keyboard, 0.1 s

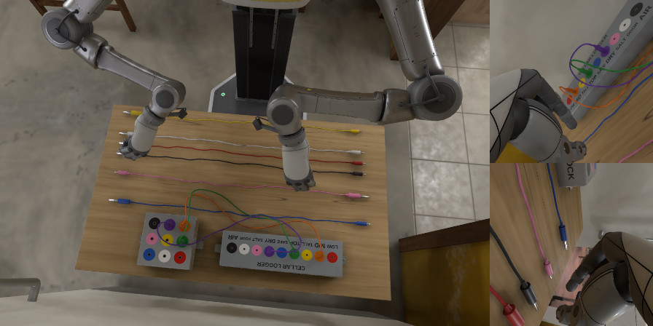R -369 972 370, -75 65 7, -8 0 -100, 10, tips 15 32 134, 17 70 135, 7 47 80, -11 43 71. L 153 890 246, 43 90 -4, 4 3 100, 9, tips 16 -33 134, 16 -69 136, 7 -47 80, -11 -43 72. Base. Camera 1045, -1 95 31, 100 1 0

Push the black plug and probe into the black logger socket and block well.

R> f2 x1 L> d21 f6 w7 l3 x1
